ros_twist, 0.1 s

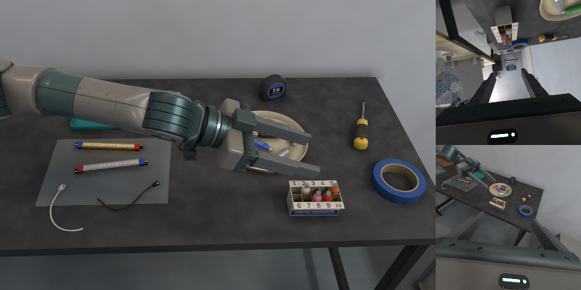R 693 -184 266, 28 79 -55, 94 -34 -1, 128. L 682 147 178, 71 -61 -36, 65 76 0, 70. Camera 234 -95 693, 48 51 -72, 74 -67 2

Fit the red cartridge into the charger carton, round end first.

right_twist: {linear: {x: 0.000, y: 0.000, z: 0.000}, angular: {x: 0.00, y: 0.00, z: 0.00}}
right_gripper: {position: 0.128}
left_twist: {linear: {x: -0.011, y: 0.008, z: 0.011}, angular: {x: 0.00, y: 0.00, z: 0.00}}
left_gripper: {position: 0.070}
